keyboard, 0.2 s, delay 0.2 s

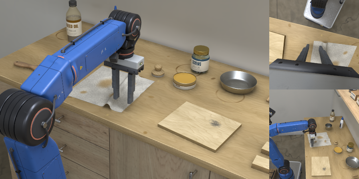R -26 842 1321, -1 100 -1, -87 0 49, 45. Camera 895, 1 52 85, 100 -2 0

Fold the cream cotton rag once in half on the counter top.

> f8 q1 x6
